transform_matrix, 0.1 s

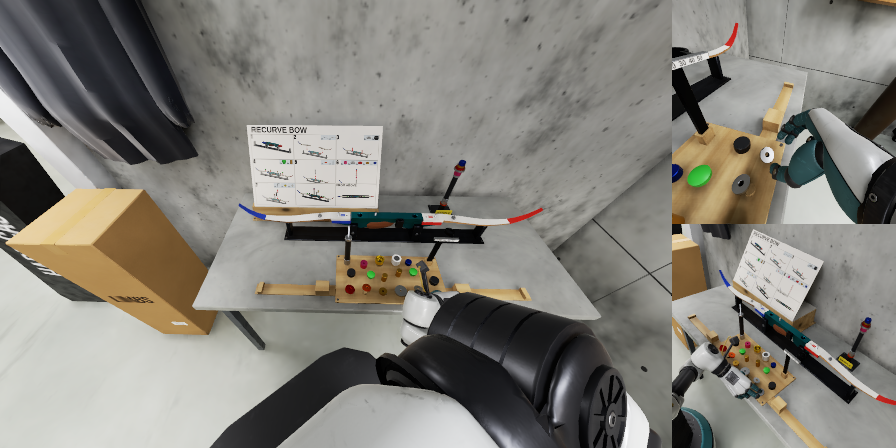R 131 -514 57, 31 -39 -86, -64 -76 12, 39, tips 15 20 124, 24 74 126, 6 74 125, -10 40 66, -22 39 60. Base. Head -34 47. Camera 54 -50 756, 56 -38 -73, -57 -82 0
matrix: 0.705 -0.637 0.312 0.131 -0.514 -0.762 -0.394 -0.514 0.489 0.117 -0.864 0.057; gripper: 0.039; thumb: 0.015 0.020 0.124; index: 0.024 0.074 0.126; middle: 0.006 0.074 0.125; ring: -0.010 0.040 0.066; little: -0.022 0.039 0.060
base: 0.000 0.000 0.000
head: -0.601 0.820

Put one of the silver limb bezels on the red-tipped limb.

matrix: 0.688 -0.658 0.307 0.132 -0.537 -0.746 -0.395 -0.518 0.489 0.107 -0.866 0.050; ring: -0.010 0.041 0.065; little: -0.021 0.039 0.060
